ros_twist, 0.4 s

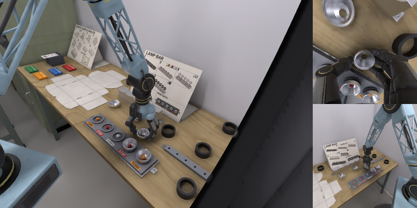R 523 -251 882, 0 -3 -100, 16 -99 3, 58, tips 0 -43 176, 30 24 178, 0 38 178, -30 24 178. Camera -55 -470 1487, 79 22 -58, 30 -95 4

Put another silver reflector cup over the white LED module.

twist: {linear: {x: -0.001, y: -0.002, z: 0.022}, angular: {x: 0.00, y: 0.00, z: 0.00}}
gripper: {position: 0.043}
thumb: {thumb_x: 0.000, thumb_y: 0.002, thumb_z: 0.001}
index: {index_x: 0.000, index_y: -0.004, index_z: 0.001}
middle: {middle_x: 0.000, middle_y: 0.000, middle_z: 0.000}
ring: {ring_x: 0.000, ring_y: -0.003, ring_z: 0.001}
